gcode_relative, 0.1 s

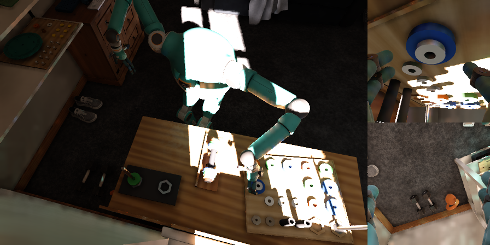R 225 -435 190, 0 -1 -100, 0 100 -1, 126, tips 0 -75 146, 12 74 147, -12 74 147. L 388 596 66, 3 47 -88, -100 -5 -6, 88, tips 0 53 146, 12 -52 147, -12 -52 147. Base. Camera 775 450 1181, -37 -30 -88, -56 83 -4

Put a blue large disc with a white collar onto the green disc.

T2 G91 G1 X0.1 Y3.1 Z-10.8 A0.1 B0.1 C-0.2 S88.2
